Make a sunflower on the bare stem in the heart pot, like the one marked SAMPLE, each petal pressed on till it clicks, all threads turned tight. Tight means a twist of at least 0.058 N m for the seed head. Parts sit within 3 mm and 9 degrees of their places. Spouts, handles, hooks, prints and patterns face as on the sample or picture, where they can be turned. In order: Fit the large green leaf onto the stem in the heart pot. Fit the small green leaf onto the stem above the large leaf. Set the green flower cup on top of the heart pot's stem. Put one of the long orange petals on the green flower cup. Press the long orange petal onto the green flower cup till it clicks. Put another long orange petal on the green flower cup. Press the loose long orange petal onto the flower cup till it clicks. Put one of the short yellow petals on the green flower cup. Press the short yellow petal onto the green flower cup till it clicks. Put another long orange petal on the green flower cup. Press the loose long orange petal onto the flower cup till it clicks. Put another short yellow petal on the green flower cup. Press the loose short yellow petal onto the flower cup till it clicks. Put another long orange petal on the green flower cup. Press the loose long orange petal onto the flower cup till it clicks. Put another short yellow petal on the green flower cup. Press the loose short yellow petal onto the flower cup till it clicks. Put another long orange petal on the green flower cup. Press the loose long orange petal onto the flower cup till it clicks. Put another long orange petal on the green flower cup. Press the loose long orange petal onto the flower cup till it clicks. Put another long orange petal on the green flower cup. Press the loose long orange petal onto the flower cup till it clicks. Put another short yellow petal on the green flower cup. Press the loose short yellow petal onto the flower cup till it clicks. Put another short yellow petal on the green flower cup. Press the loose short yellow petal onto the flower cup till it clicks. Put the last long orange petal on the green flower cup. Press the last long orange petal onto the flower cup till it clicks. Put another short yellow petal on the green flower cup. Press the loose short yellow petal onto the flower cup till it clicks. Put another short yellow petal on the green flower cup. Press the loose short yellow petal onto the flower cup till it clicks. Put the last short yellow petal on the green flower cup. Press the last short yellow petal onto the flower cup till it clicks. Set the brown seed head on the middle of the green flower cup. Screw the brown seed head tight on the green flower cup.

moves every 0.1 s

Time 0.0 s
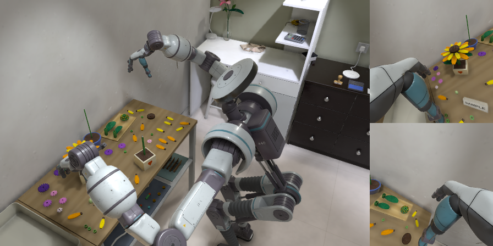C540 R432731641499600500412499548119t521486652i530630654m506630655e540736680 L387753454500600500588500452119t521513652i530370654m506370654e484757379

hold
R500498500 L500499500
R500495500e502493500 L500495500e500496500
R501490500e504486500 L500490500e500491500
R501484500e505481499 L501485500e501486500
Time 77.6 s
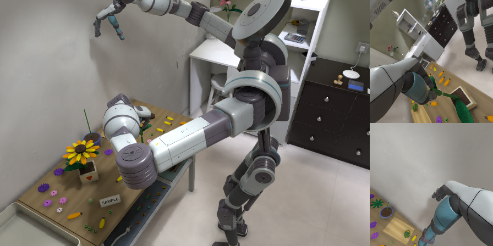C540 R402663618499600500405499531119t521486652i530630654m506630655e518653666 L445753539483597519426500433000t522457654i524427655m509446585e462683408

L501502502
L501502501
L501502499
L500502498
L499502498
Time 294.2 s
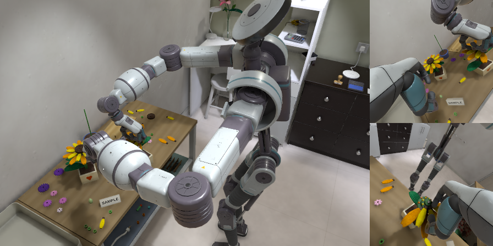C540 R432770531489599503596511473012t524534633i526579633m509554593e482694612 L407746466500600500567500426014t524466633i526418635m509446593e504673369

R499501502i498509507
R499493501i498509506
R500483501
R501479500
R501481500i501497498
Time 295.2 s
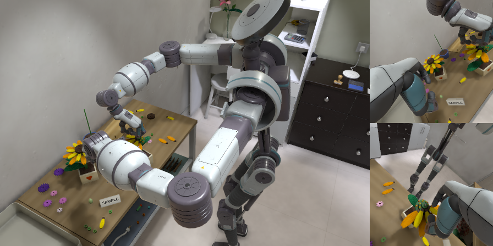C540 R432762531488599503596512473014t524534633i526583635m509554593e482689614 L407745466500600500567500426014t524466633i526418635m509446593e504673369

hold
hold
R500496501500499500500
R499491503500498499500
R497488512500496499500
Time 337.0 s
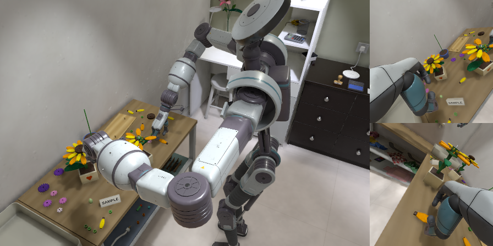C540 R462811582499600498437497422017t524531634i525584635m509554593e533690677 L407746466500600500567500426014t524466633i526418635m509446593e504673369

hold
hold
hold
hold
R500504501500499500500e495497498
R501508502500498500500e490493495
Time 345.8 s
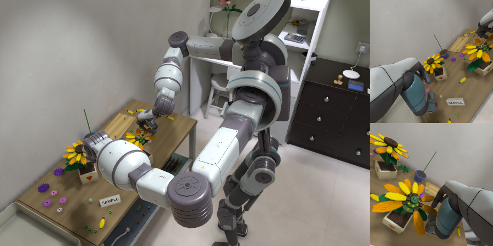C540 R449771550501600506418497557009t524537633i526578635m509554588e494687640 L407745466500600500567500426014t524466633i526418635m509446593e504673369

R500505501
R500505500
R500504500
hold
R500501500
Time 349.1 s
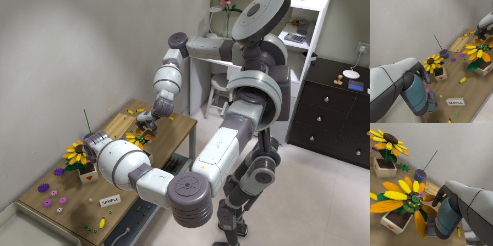C540 R448773551502600509418497557017t524532633i525584635m509554589e494688638 L407745466500600500567500426014t524466633i526418635m509446593e504673369

Rm500500504
R500497500
R501491500
R500487500
R500486500
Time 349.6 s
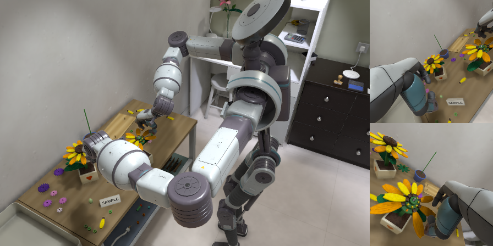C540 R448769551502600509418497557017t524532633i525584636m509554592e494687639 L407745466500600500567500426014t524466633i526418635m509446593e504673369

R500489500
R500494500
hold
hold
hold
R500499497499500499500t500497501i499504500
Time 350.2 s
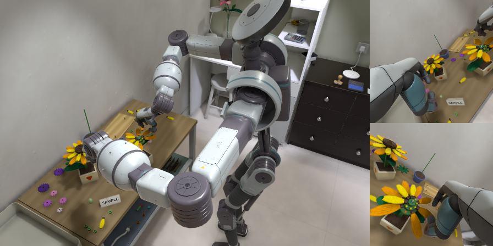C540 R448767550502600508418497557017t524531633i525584636m509554592e494685639 L407745466500600500567500426014t524466633i526418635m509446593e504673369

R501498493498500498500t500493501i499507500
R502498491497500498500t499490504i498510503
R502498491497499499500t496489510i498510509
R502497491497499499500t497493509i498508510
R502497491497500499500t498497506
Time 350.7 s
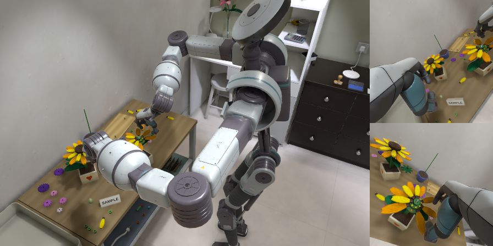C540 R449766546505600503417502556038t521518643i523599645m509554592e493685638 L407745466500600500567500426014t524466633i526418635m509446593e504673369

R501499494498500499500t499500502
R500500498t499500501
Rt501499501
R500499500t502498501
R501499496499500499500
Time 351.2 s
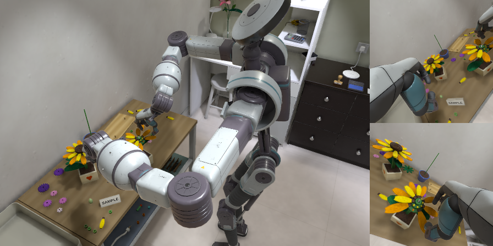C540 R450766544506600502417503556039t522517645i522599646m509554592e493686638 L407745466500600500567500426014t524466633i526418635m509446593e504673369

R502498492498500499500
R502498491497500498500
R502497491496499498500
R501497491496499499500
R502498491497500499500
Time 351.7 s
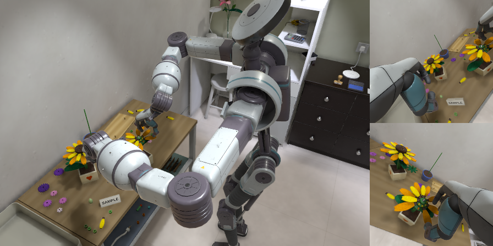C540 R451764539508600496417509555039t522517645i522599646m509554592e493687637 L407745466500600500567500426014t524466633i526418635m509446593e504673369

R502499491497500498500
R502501491
R501506495498500499500
R500511498
R499511501
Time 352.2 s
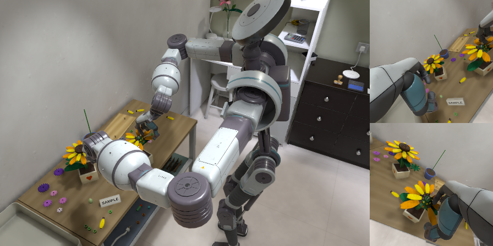C540 R451767536511599493417513555039t522517645i522599646m509554592e492689636 L407746466500600500567500426014t524466633i526418635m509446593e504673369

R498509501
R499509501
R500510501
R500509500i499504502
Ri499505502
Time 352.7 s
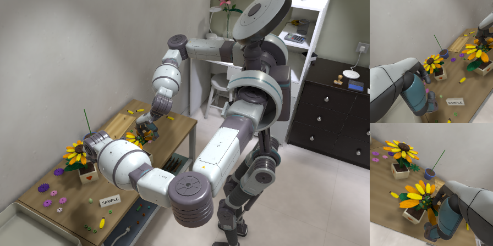C540 R451769537508599493417511555037t522517645i523595645m509554592e492690636 L407745466500600500567500426014t524466633i526418635m509446593e504673369

Ri499507503
R500508500500499498500i499508503
R500507500i499509503
R500503500i498510503
R500497500i498511503
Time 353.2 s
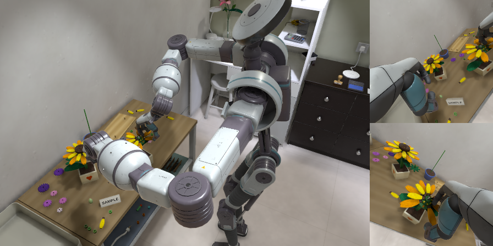C540 R451768536508599494417510554039t522516645i522597646m509554592e492690636 L407746466500600500567500426014t524466633i526418635m509446593e504673369

R499488501i498511502
R499480501i499508501
R500478500i501498499
R501485500i501494499
R501493500i501494499
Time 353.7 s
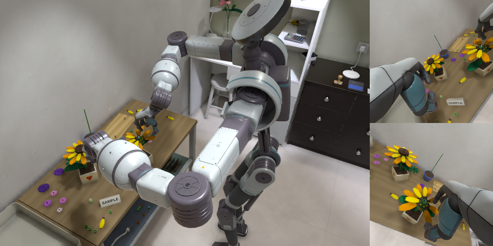C540 R451760537510599493417512554041t522517645i522602647m509554592e492685637 L407745466500600500567500426014t524466633i526418635m509446593e504673369

Ri500496499
hold
hold
hold
hold
R501499504500502500500t501504494i501497494
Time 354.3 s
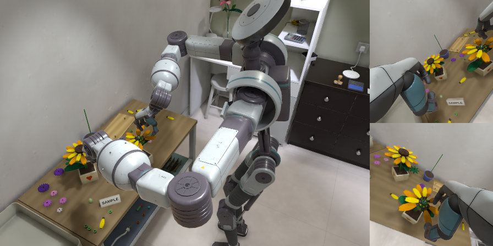C540 R451760537510599494417512554040t522517645i522599646m509554592e492685637 L407745466500600500567500426014t524466633i526418635m509446593e504673369

R502500509500504500500t502507488i503493489
R504503517500508501500t502509489i503491490
R507508525501511501500t501510494i502491495
R510512533501515501500t500510499i501490499
R511515538501517501500t500507500i500495500e513501519
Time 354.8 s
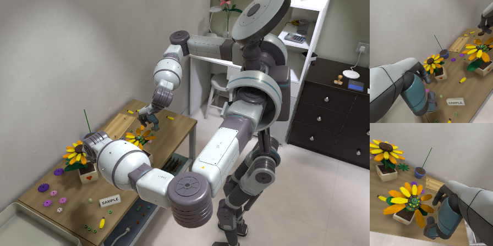C540 R454762547507599493427510568020t524530633i525586635m509554592e496687643 L407745466500600500567500426014t524466633i526418635m509446593e504673369

R511518540502518501500i500496500e511494518
R510518540502518501500t500495499i500496499e509487515
R510519540502519500500t501501498i502491497m500500498e510488514
R511519540502519500500t500499500i500499500m500500501e513498515
R511520540502519500500t500503500i500503501m500500501e514505516
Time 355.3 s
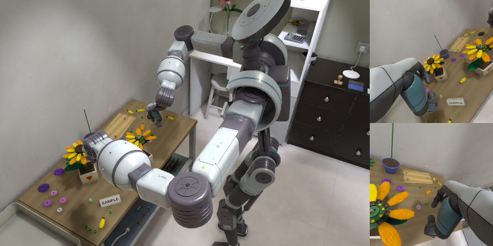C540 R459772568503600493454508588013t525532632i527578634m509554592e503684652 L407745466500600500567500426014t524466633i526418635m509446593e504673369

R512521539502518500500e511498513
R510520539502518500500e511496512
R509519539503519500500t500501500
R511522538502519500500
R510521538502518500500
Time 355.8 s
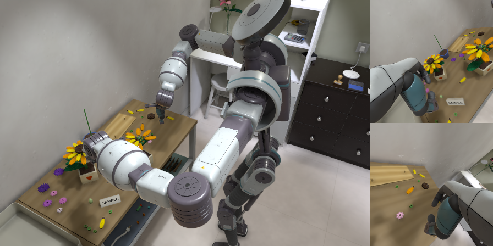C540 R465783589500600495487505599014t525534633i526582635m509554593e511686660 L407746466500600500567500426014t524466633i526418635m509446593e504673369

R510520539502518500500
R511521539502519500500
R511522538503519499500
R510522538503518499500
R509522537502518500500
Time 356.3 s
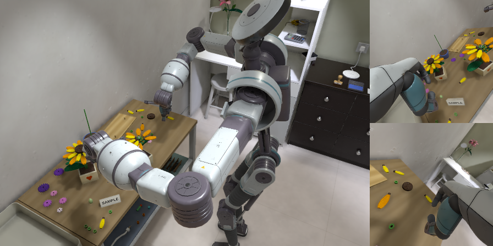C540 R470794610500600499521501598014t525534633i526582635m509554593e521693668 L407745466500600500567500426014t524466633i526418635m509446593e504673369

R509522538502518500500
R510523537502518499500
R509523536502518499500e514509507
R508522531502516499500e511508505
R506518524501513500500e509507504
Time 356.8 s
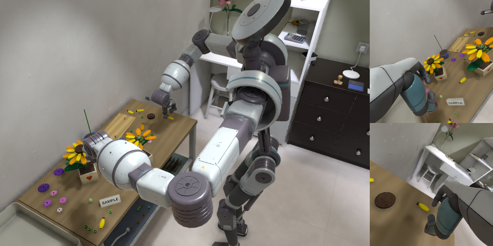C540 R475806630501600502551498586014t525534633i526582635m509554593e530699673 L407745466500600500567500426014t524466633i526418635m509446593e504673369

R504515515501509500500
R502509509501506500500
R501504503
hold
hold
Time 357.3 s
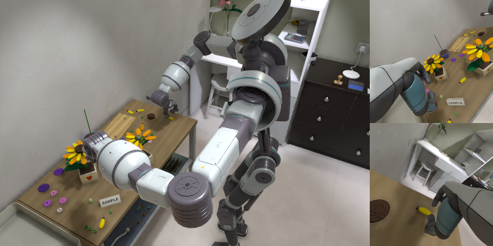C540 R477811634501600502560497580014t525534633i526582635m509554593e532701673 L407745466500600500567500426014t524466633i526418635m509446593e504673369

R500500500
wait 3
R500504502500499500500
R501508503500498500500
R503515505500497500500
R503518506500495500500
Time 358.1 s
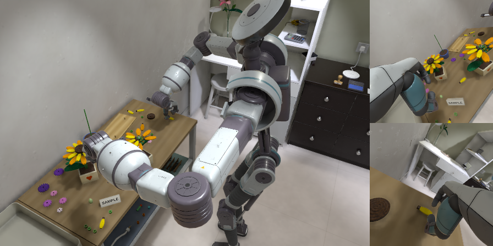C540 R477814635501600502557497582014t525534633i526582635m509554593e532702673 L407745466500600500567500426014t524466633i526418635m509446593e504673369

R503518506500496500500
R502514503500498500500
R501511501
R500509500
R500505500
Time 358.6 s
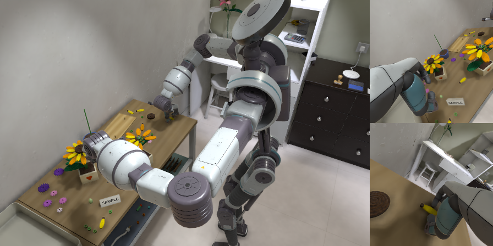C540 R478822637502600502554497584014t525534633i526582635m509554593e532705672 L407745466500600500567500426014t524466633i526418635m509446593e504673369

hold
hold
Rt500503501i500497501
Rt500504501i500496501
Ri500495500
Rt499503500i500495500
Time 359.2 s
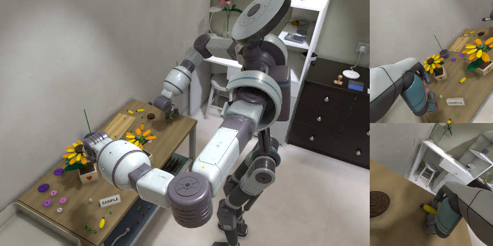C540 R478822637501600503554497584009t525537633i526579635m509554593e532705672 L407745466500600500567500426014t524466633i526418635m509446593e504673369

Ri500495500
R500502500t500497500i500500501
Rt500498500i500500499m500500498
Rm500500497
Rt500501500i500499500m500500497
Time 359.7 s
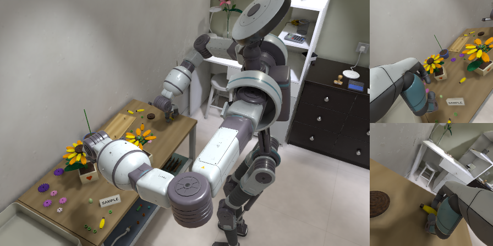C540 R478822637501600503554497584008t524537633i526576634m509554591e532706672 L407746466500600500567500426014t524466633i526418635m509446593e504673369

Rm500500497
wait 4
R500500499
R500497500
R499493500
R499489500t500501500i500499500
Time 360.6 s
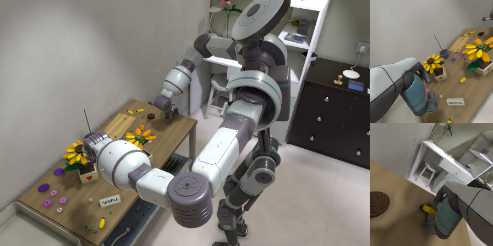C540 R478820637501600502554497584007t524537633i526576635m509554588e532705673 L407745466500600500567500426014t524466633i526418635m509446593e504673369

R500485500
R501481500
R500480500t500502500i500498500
R500485500
R500492500
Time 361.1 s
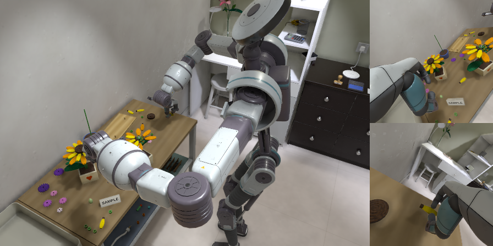C540 R478811637501600502554497584007t524538633i526575636m509554588e534700675 L407745466500600500567500426014t524466633i526418635m509446593e504673369

Rt501502499
hold
hold
R500496499500498500500
R499490497500497500500
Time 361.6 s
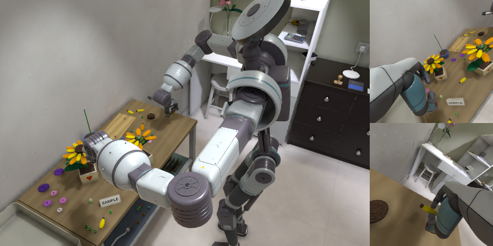C540 R478810637502600502553497585006t525538633i526575636m509554588e534700675 L407745466500600500567500426014t524466633i526418635m509446593e504673369

R498482491500495500500
R496476484500492500500
R493471475500489499500e487484496
R491469466499487499500
R489468460499486499500e476483488
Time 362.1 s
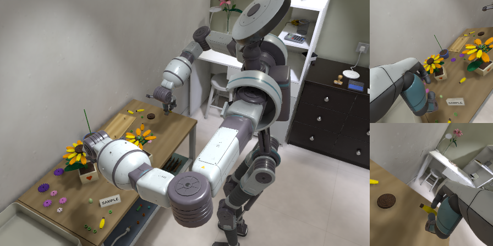C540 R475797626501600502539498592006t525538633i526575636m509554588e530693674 L407745466500600500567500426014t524466633i526418635m509446593e504673369

R488470458500486499500e468474482
R488471457500485499500e466473479
R488471456500485499500e465470475
R489475455500486499500e465470472
R487474455500486499500e468474471
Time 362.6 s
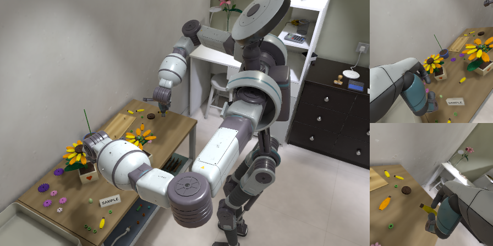C540 R469782603502600503513497599006t525538633i526575636m509554588e512679662 L407745466500600500567500426014t524466633i526418635m509446593e504673369

R487475454499486499500e471479471
R488477453499485499500e469471466
R487477453500485499500e470470463
R486477453500486499500e474478464
R487481452500486499500
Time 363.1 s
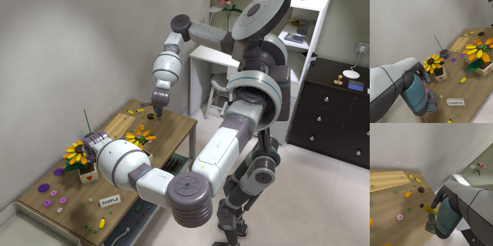C540 R462769578502600504486497599006t525538633i526575636m509554588e496665644 L407745466500600500567500426014t524466633i526418635m509446593e504673369

R487482452500485499500e477478461
R487482452499485499500e479469456
R487483451499486499500e482475458
R488489452500486499500
R488495455500487500500
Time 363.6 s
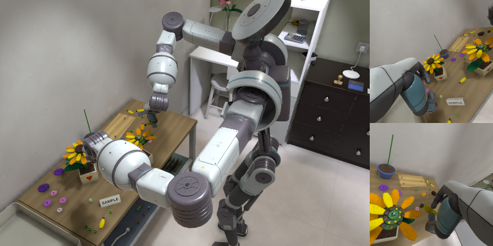C540 R455761552503600505460497591006t525538633i526575636m509554588e485655622 L407746466500600500567500426014t524466633i526418635m509446593e504673369

R490502465499489500500
R493509476499492500500
R496512488499495500500e495512492
R499512496e498516500
R500508501500499501500e500512504
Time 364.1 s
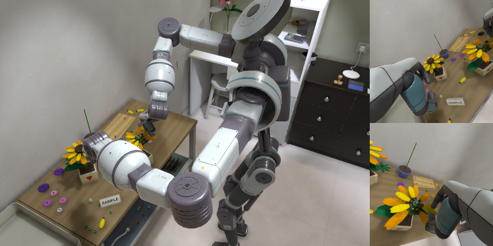C540 R452765541504600505448497585006t525538633i526575636m509554588e481660614 L407746466500600500567500426014t524466633i526418635m509446593e504673369

R499503502
R500503502
R500503501
hold
R500501501
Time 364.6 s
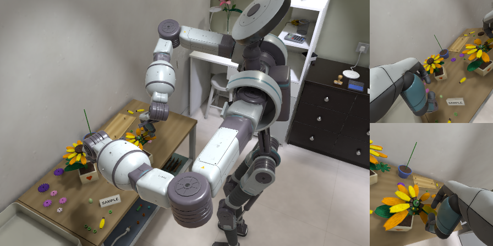C540 R452766541503600505448497585006t525538633i526575636m509554588e481661614 L407745466500600500567500426014t524466633i526418635m509446593e504673369

hold
hold
hold
R500502501
R499504503
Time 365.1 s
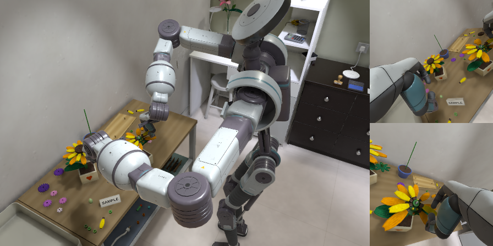C540 R452767542502600505448497585006t525538633i526575636m509554588e481661615 L407745466500600500567500426014t524466633i526418635m509446593e504673369

R499505504
R500505504
R500506503
R500506502
R499505501
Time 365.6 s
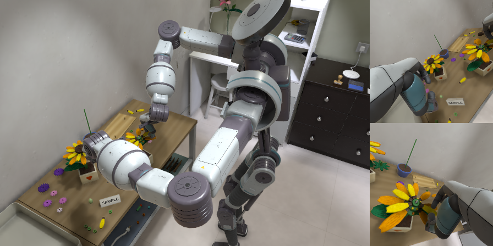C540 R452770544503600505448497585006t525538633i526575636m509554588e482663616 L407745466500600500567500426014t524466633i526418635m509446593e504673369

R500504500
hold
hold
R500500500
hold
hold
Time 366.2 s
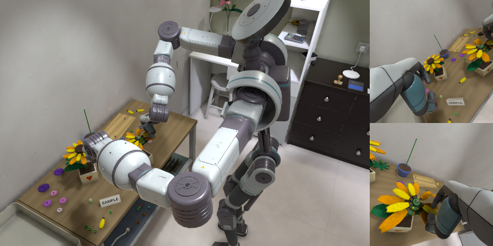C540 R452770544502600505448497585006t525538633i526575636m509554588e482664616 L407745466500600500567500426014t524466633i526418635m509446593e504673369

hold
R499500500
R499500500500500499500
R499500501
R499500501501500498500
R499500500502500498500
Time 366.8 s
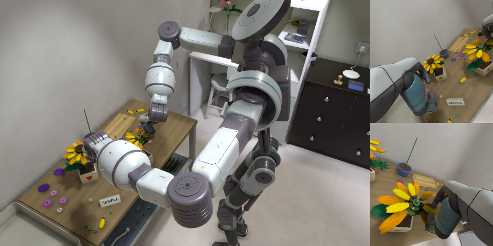C540 R451771544504600506448497585006t525538633i526575636m509554588e482664616 L407745466500600500567500426014t524466633i526418635m509446593e504673369

R499500499502500498500
R500501498501500498500
R500500499501500498500
R500500500
R500500501501500499500
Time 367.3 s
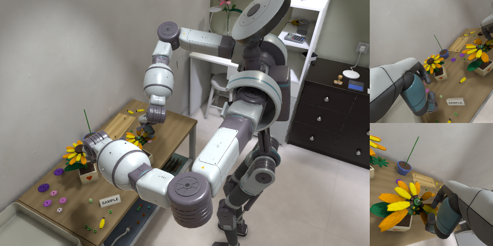C540 R451771544507599508448497585006t525538633i526575636m509554588e481664614 L407745466500600500567500426014t524466633i526418635m509446593e504673369

R500501501501500498500
hold
hold
hold
Rt499500500
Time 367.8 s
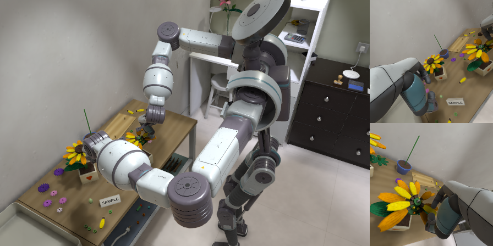C540 R451771544509599509448497585006t525538633i526575636m509554588e481664613 L407745466500600500567500426014t524466633i526418635m509446593e504673369

Rt499500500i500499500
Rt500499500i500501500
hold
Rt501499500i500502500
Rt501498500i500502500
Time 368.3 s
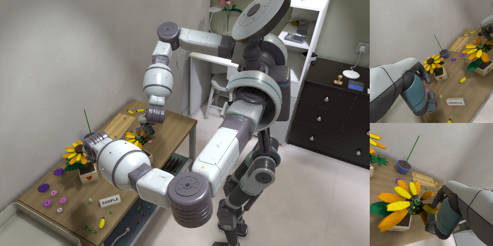C540 R451771544509599509448497585008t525537633i526577636m509554588e481664613 L407745466500600500567500426014t524466633i526418635m509446593e504673369

Rt500495500i499505500
Rt500496500i499505500m500500501
Rt499499500m500500503
Ri500502499m500500504
R500497500
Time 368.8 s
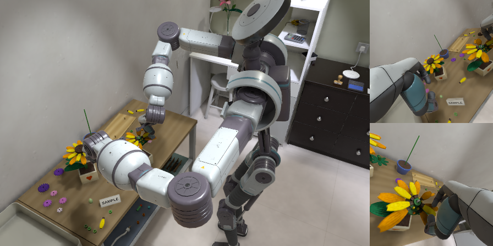C540 R451771544509599509448497585014t524534633i526582635m509554592e481664613 L407745466500600500567500426014t524466633i526418635m509446593e504673369

R500494500
R499490498499500500500m500500501
R498488495497500500500
R496489490494500501500
R494495483490500502500
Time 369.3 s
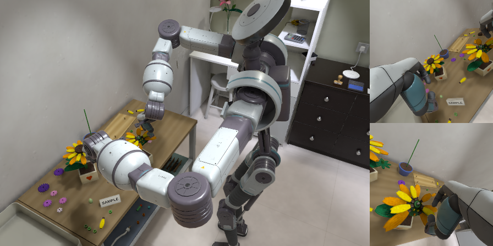C540 R450766540508600503448502585014t524534633i526583635m509554593e482661615 L407745466500600500567500426014t524466633i526418635m509446593e504673369

R493500480489499502500
R493502483490499501500
R495504489493500501500
R499508495496500500500
R500509499498500500500
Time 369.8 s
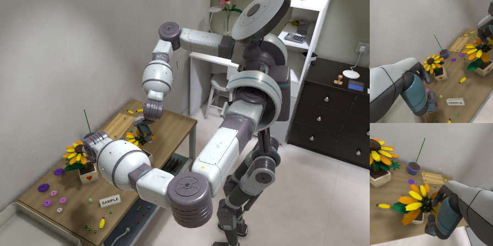C540 R448768533507599490447512584014t524534633i526583635m509554593e482665617 L407746466500600500567500426014t524466633i526418635m509446593e504673369

R499508501
R499507502
R500508501i500500501
R500509500
hold
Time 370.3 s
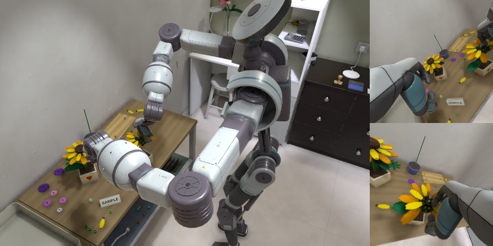C540 R447771534506599490447511584013t524534633i526580633m509554593e482667617 L407745466500600500567500426014t524466633i526418635m509446593e504673369

Ri499502503
Ri499503503
hold
Ri499503502
R499501500i499503502
R499498500i499504502
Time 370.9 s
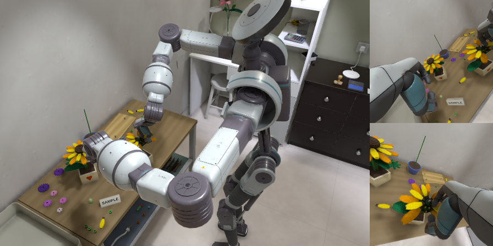C540 R447771534506599490447512584013t524534633i526581635m509554593e482668617 L407745466500600500567500426014t524466633i526418635m509446593e504673369

R499492500
R500483500
R501479501i500499499
R501482500
R500489499i501498498
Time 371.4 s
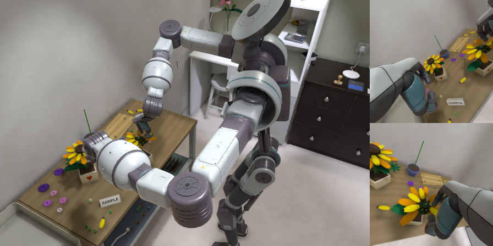C540 R447763534506599490447512584014t524534633i525584636m509554593e483663619 L407745466500600500567500426014t524466633i526418635m509446593e504673369

R499495500
R499499500
hold
hold
hold
